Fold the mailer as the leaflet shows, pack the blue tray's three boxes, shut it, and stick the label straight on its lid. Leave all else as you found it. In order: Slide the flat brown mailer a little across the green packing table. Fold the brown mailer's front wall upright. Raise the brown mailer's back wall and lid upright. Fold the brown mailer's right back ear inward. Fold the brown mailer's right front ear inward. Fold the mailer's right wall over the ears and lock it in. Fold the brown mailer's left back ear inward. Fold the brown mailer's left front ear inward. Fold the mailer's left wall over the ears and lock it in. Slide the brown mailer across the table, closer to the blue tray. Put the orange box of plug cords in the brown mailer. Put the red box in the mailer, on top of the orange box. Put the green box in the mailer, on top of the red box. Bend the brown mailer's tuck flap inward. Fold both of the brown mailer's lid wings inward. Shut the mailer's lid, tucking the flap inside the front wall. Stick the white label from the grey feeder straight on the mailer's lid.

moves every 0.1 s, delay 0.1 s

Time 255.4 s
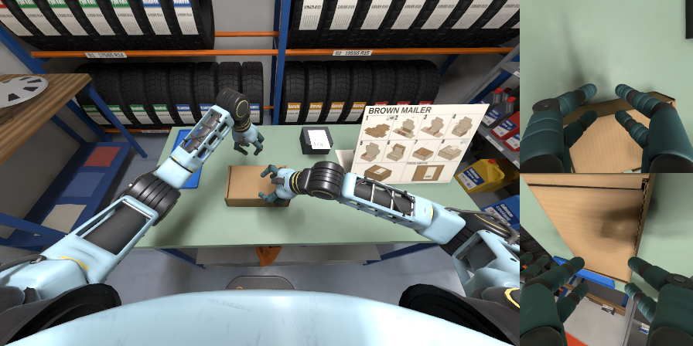C555 R508620324447574541487541410050t519467631i519533631m481532631r481468631e606587272 L491620364517597517597486479017t519516631i519483631m481482631r481518631e439588293 E500555

R561489533517522495500 L479484484499536507500t500497500i500503500m500503500r500497500
R552495535523519491500 L478487483499536507500t500494498i500509497m500509497r500491497e481491504
R543499530527516488500 L478487483499536507500t500486494i500520490m500520490r500480490e481490504
R535501521529513486500 L478487483499537507500t500499499i500503499m500503499r500497499e480488504
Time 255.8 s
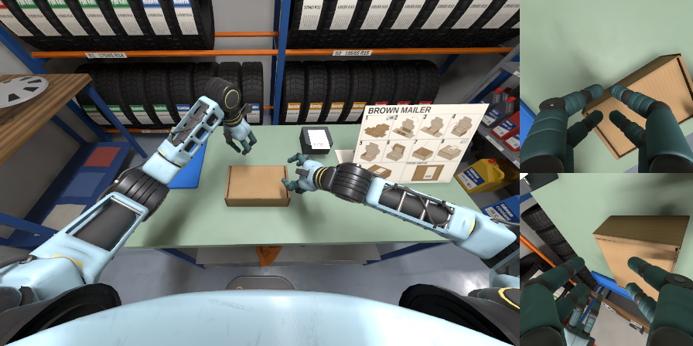C555 R528616335463567565470558424049t519467631i519533631m481533631r481467631e615580263 L484614359515598511582494443003t519510630i519491629m481490629r481509629e433586295 E500555

R529500512530511484500 L478487482498537507500t500495498i500509496m500509496r500491496e477483505
R525497504531509483500 L478487481498537507500t500505503i500493504m500494504r500506504e472478505
R523493499531508482500 L476487479498536508500m500495503r500506503e469474504
R524488496532507482500 L473488476498536508500e465472501
